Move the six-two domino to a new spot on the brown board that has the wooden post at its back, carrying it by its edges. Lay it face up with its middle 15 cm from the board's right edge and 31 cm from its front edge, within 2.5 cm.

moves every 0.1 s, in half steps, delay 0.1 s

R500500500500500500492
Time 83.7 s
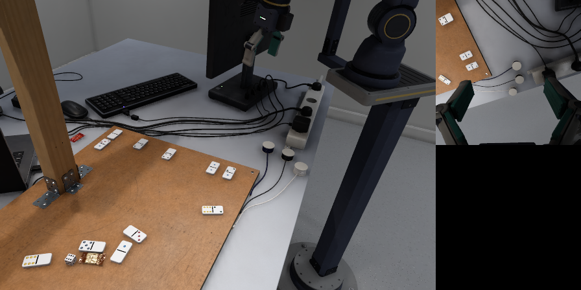C535 R531572446490599508567501574096e589463441

R499502494500498500500
R497506486501496502484
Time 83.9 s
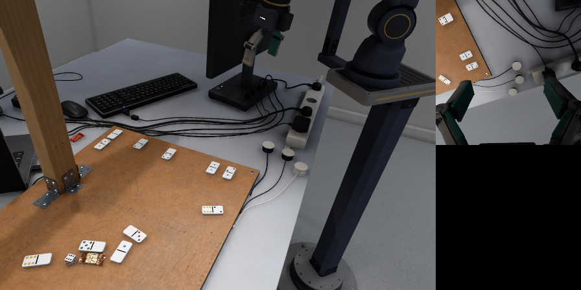C535 R530572446490599508567501574096e589463441

R494514471502492504500
R491522453501486506476
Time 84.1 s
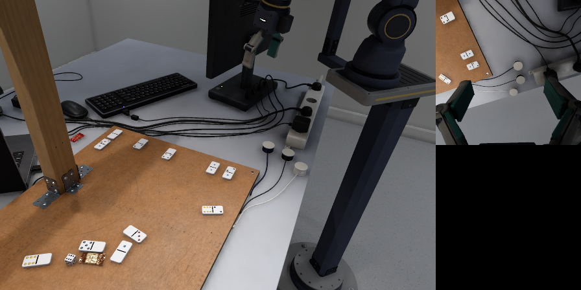C535 R530573444489599508565501576096e588463441

R486530435502482508500
R483536421502478508476
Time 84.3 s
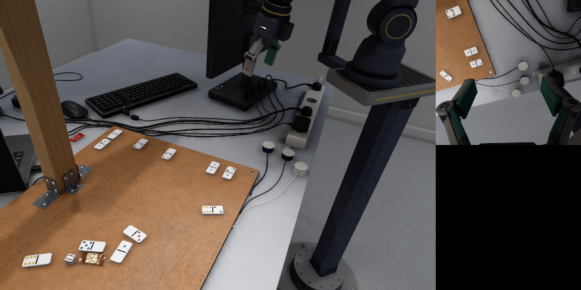C535 R529576438486599508561502580085e586463440

R482538414503476510500
R481540413503476510485
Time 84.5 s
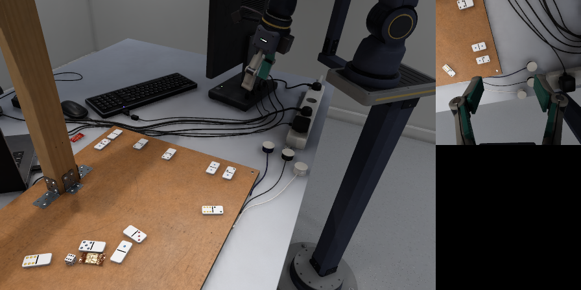C535 R527580429483598508553502585067e581464438

R481542413503476510500
R480544414503476510487
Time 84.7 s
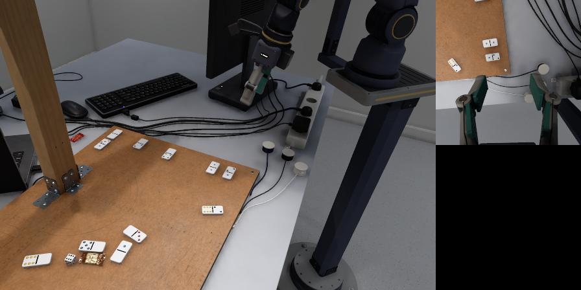C535 R524585419478597508545503589058e575466434

R480544414501476511500
R481544415501476511490
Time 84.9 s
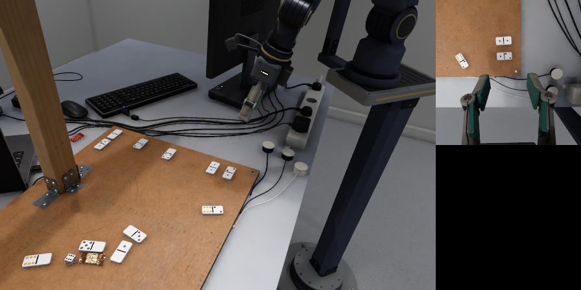C535 R522590410474596507536503593050e570469426

R480546418503474510500
R478550419504474512500
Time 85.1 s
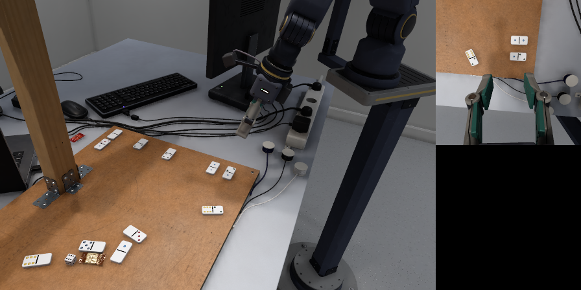C535 R520595400470595506527503596044e567473417

R478554423502476512500
R477556426501476511500
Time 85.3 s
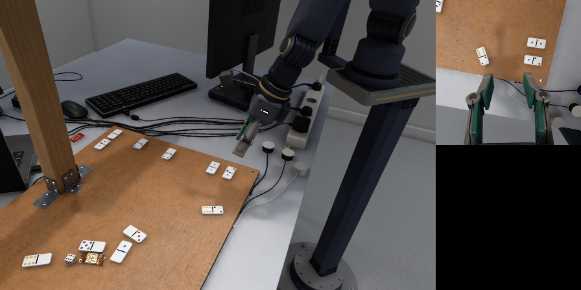C535 R518601391466594504518502598044e565478406

R476558438503478510500
R477556451503480510500
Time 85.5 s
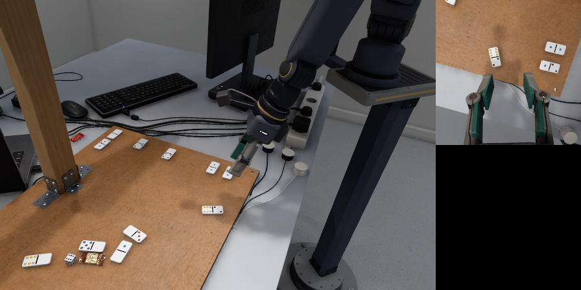C535 R515608384462593502509502600044e567486394

R479550464502482508500e541578415
R483542477501486506500e532570436
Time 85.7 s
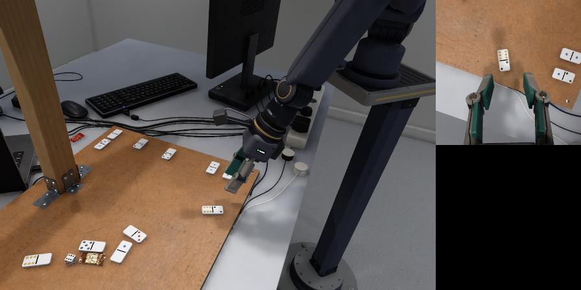C535 R513614379460592500501501600044e571494383

R487532489501490506500e526556455
R491520496500494504500e520538469
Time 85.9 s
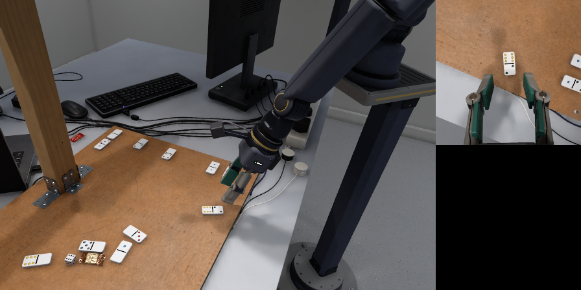C535 R512619377458591499496500600044e574502376

R495510498499496503500e512522485
Re505508493
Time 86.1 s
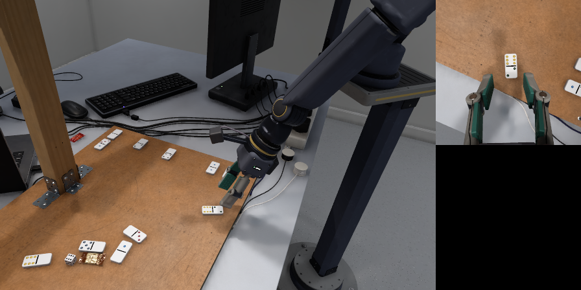C535 R511621376457590498494500600044e576506372

hold
hold
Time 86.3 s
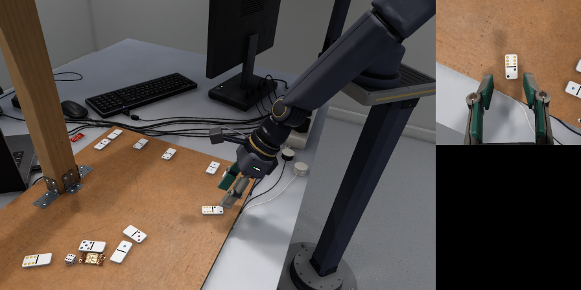C535 R511621376457590497494500600044e576507372

R490510503
R482520505500502500491
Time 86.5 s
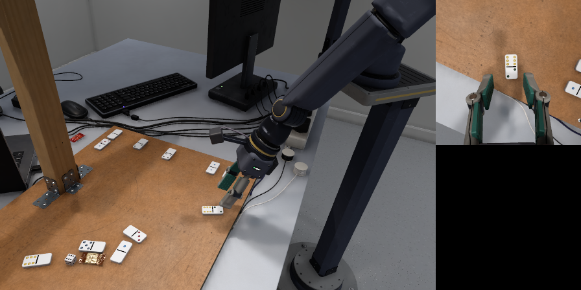C535 R511621376457590497494500600044e577507372

R480530506
R479538502500500500500
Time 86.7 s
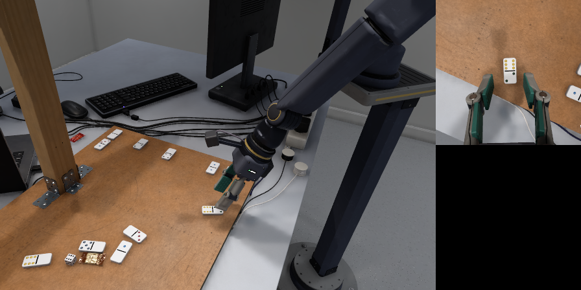C535 R508624377457590498495500600044e575510371

R480536501
R487528500
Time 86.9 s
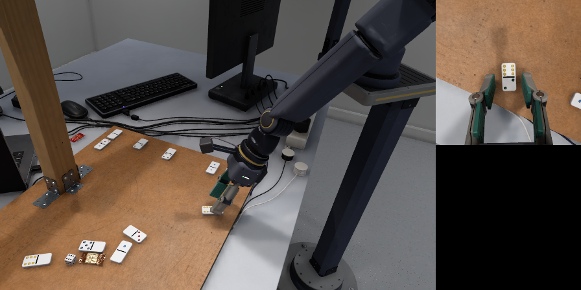C535 R506628377457590498495500600035e573514370

R491518500
R494510501
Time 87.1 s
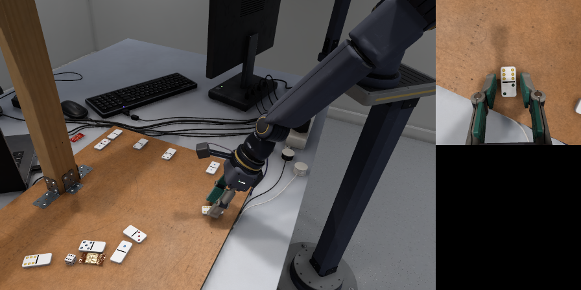C535 R505631377457590498495500600035e571518369

R497504499
R500502500
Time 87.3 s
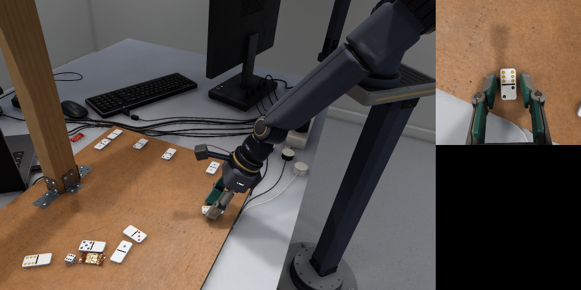C535 R504632377457590498495500600035e571519369

hold
hold
R500500500500500500465
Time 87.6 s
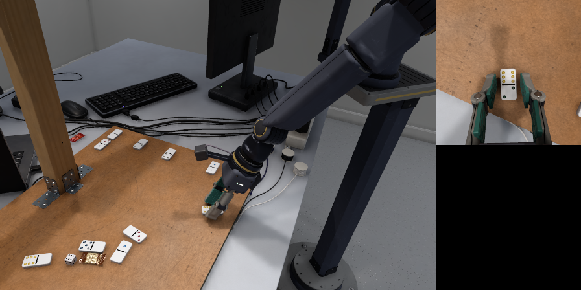C535 R504632377457590498495500600035e571520369

hold
hold
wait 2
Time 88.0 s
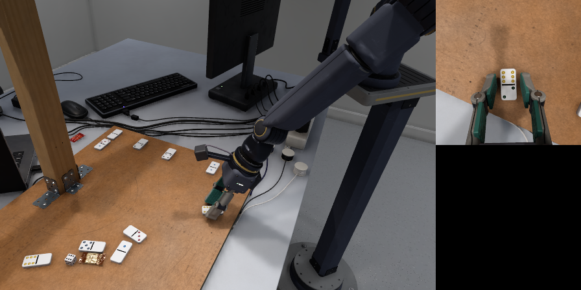C535 R504632377457590498495500600034e571520369

hold
hold
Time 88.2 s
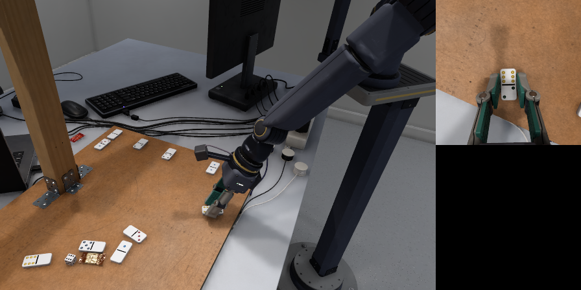C535 R504632377457590498495500600024e571520369

hold
R500498500
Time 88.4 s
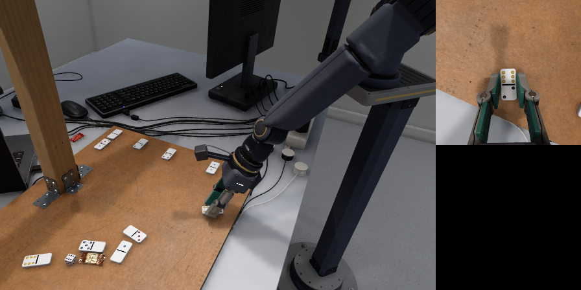C535 R504632377457590498495500600023e571520369

R498484501
R495470503
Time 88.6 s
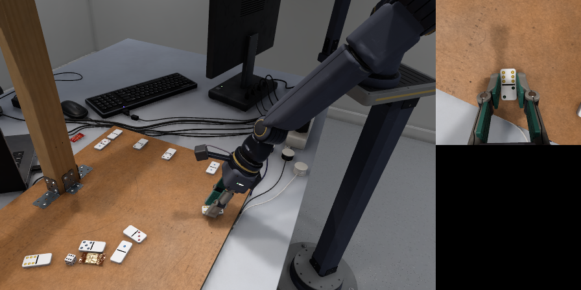C535 R504632377457590498495500600023e571520369

R490464507
R487468509
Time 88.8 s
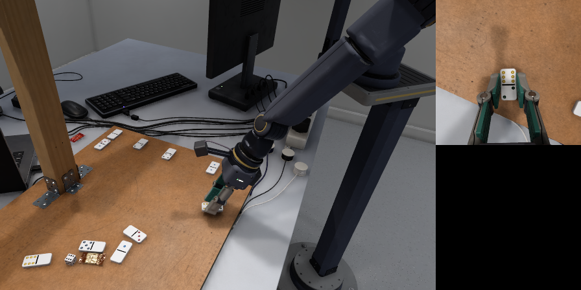C535 R504630378457590498494500600023e570516370

R490480507
hold
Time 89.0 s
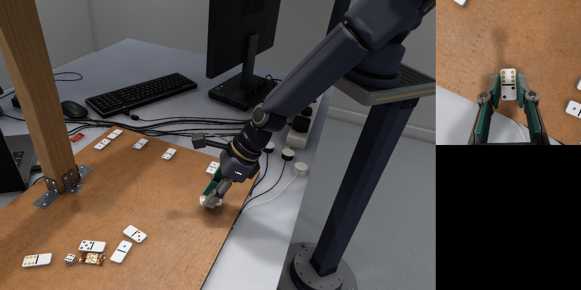C535 R502625379457590497494500600023e568512373

hold
hold
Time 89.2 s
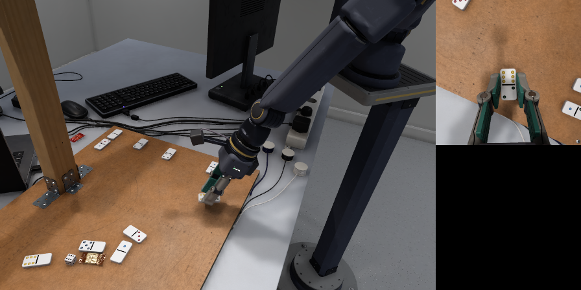C535 R502624379457590498495500600023e568511374

R491498505
R481496510
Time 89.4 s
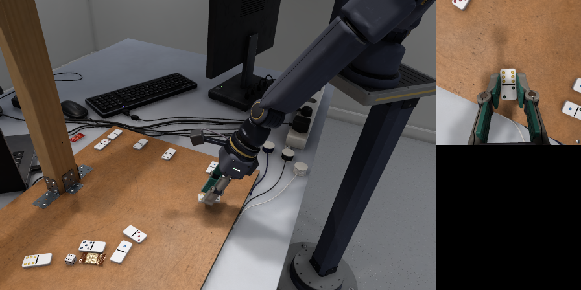C535 R502624379457590498495500600023e568511374

R465492523
R448488534
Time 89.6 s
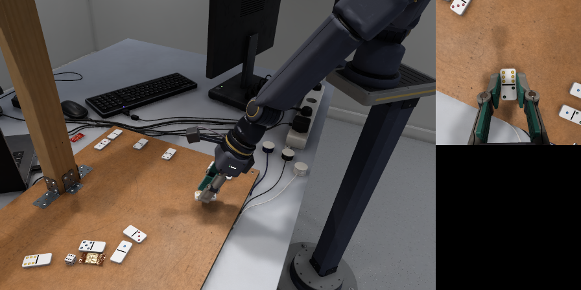C535 R499623381457590498494500600023e566510375

R433488544
R420488551e430494559
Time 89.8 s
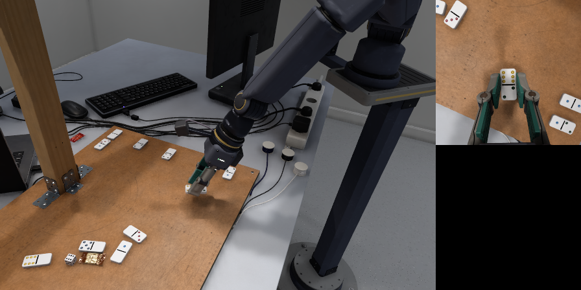C535 R492622385457590498494500600023e560509379

R415490553
R413494554
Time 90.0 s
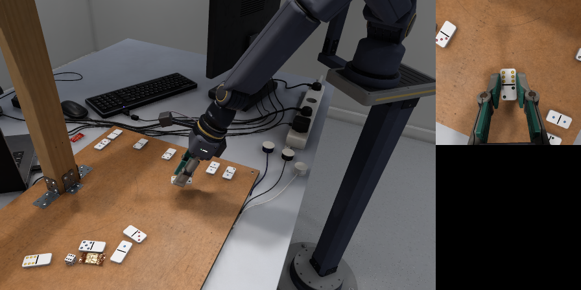C535 R483621391457590498495500600023e552508386

R413498554
R414502556
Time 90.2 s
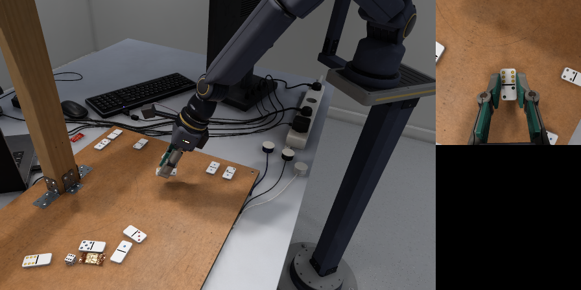C535 R474621397457590498495500600023e545510392

R420508551
R427514545
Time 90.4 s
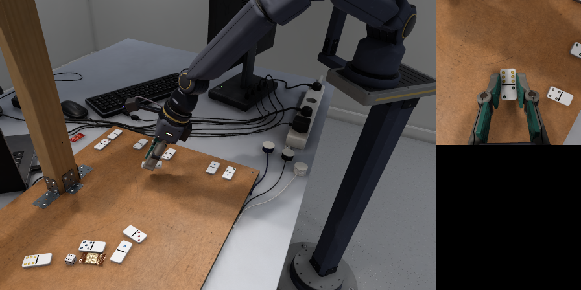C535 R464621404457590498495500600023e541515394

R439520539
R450526530
